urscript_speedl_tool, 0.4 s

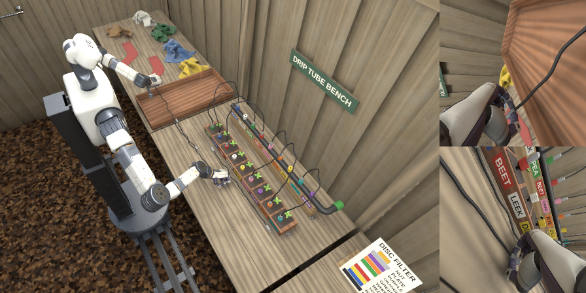R 16 1385 777, 31 88 -35, 80 -5 59, 0, tips 18 35 105, 19 57 107, 6 43 71, -10 40 63, -21 39 57. L -453 1280 1493, -32 79 52, -85 0 -53, 1, tips 19 -35 106, 20 -56 108, 6 -45 62, -10 -43 56, -22 -42 50. Base. Camera 2204, -1 80 60, 100 1 0

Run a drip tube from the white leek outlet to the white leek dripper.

speedl(in_tool([-0.076, -0.012, -0.015, 0.03, 0.00, 0.06]), a=5) # right
rq_move(255) # right
set_thumb([-0.004, -0.024, 0.020]) # right
set_index([-0.005, 0.019, 0.019]) # right
set_middle([0.000, 0.000, -0.010]) # right
set_ring([0.000, 0.001, -0.011]) # right
set_little([0.000, 0.003, -0.006]) # right
speedl(in_tool([-0.012, -0.001, 0.009, 0.00, 0.00, 0.00]), a=5) # left
rq_move(254) # left
set_thumb([0.000, 0.000, 0.000]) # left
set_index([0.000, 0.000, 0.000]) # left
set_middle([0.000, 0.000, 0.000]) # left
set_ring([0.000, 0.000, 0.000]) # left
set_little([0.000, 0.000, 0.000]) # left
set_base([0.000, 0.000, 0.000])
